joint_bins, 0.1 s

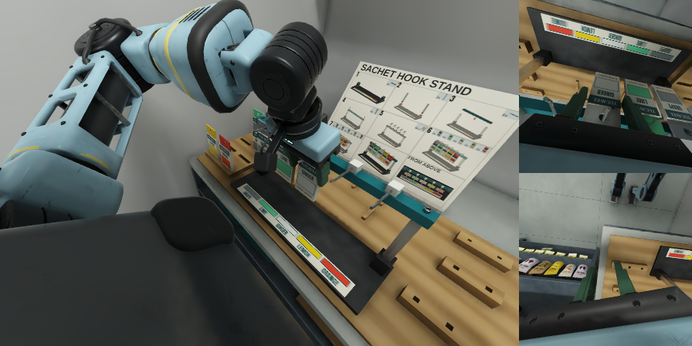R joints 119 38 -61 120 -73 115 -114, 392 -163 1069, 0 0 -100, -34 94 0, 32. L joints 148 60 -100 133 91 -85 71, 437 244 1039, 37 0 -93, 1 100 0, 62. Torso joints 388. Base. Head 51 41. Camera 174 66 1298, 47 58 -66, 78 -63 0

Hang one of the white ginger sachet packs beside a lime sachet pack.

128 128 128 128 128 128 128 75 129 128 129 127 129 127 128 159 128 128 128 128 128 128
